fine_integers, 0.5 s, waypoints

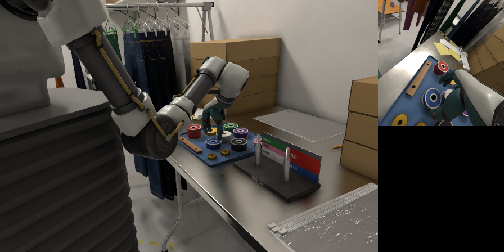R 490 -171 58, 0 0 -100, 50 87 0, 66, tips 15 7 124, 24 87 125, 6 88 125, -10 41 66, -21 39 59. Base. Camera -223 -610 384, 75 57 -34, 59 -81 -6
48974,-17095,5836,-8104,-30352,-64,6568,1506,671,12436,2373,8726,12540,607,8752,12539,-970,4072,6620,-2088,3903,5926,0,0,0

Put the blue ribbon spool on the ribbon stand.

48986,-17133,2695,-8104,-30351,-66,5586,1506,1171,12436,2373,8226,12540,607,8252,12539,-974,4076,6578,-2147,3893,5892,4,1,1
